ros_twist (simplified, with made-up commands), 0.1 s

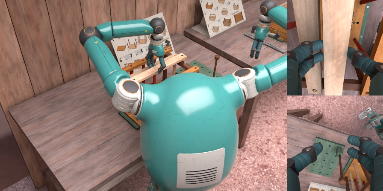R 327 -435 325, 0 1 -100, -79 62 0, 41, tips 0 -30 145, 12 28 147, -12 29 146. L 358 58 270, 2 0 -100, -87 -50 -2, 34, tips 0 26 145, 12 -25 147, -12 -25 146. Base. Camera -871 312 1179, 75 -12 -65, -16 -99 -1

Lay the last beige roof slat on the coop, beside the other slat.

right_twist: {linear: {x: 0.000, y: 0.000, z: 0.000}, angular: {x: 0.00, y: 0.00, z: 0.00}}
right_gripper: {position: 0.041}
right_thumb: {thumb_x: 0.000, thumb_y: 0.000, thumb_z: 0.000}
right_index: {index_x: 0.000, index_y: 0.000, index_z: 0.000}
right_middle: {middle_x: 0.000, middle_y: 0.000, middle_z: 0.000}
left_twist: {linear: {x: -0.021, y: -0.016, z: -0.007}, angular: {x: 0.00, y: 0.00, z: 0.00}}
left_gripper: {position: 0.019}
left_thumb: {thumb_x: 0.000, thumb_y: 0.000, thumb_z: 0.000}
left_index: {index_x: 0.000, index_y: 0.000, index_z: 0.000}
left_middle: {middle_x: 0.000, middle_y: 0.000, middle_z: 0.000}
cmd_vel: {linear: {x: 0.000, y: 0.000}, angular: {z: 0.00}}
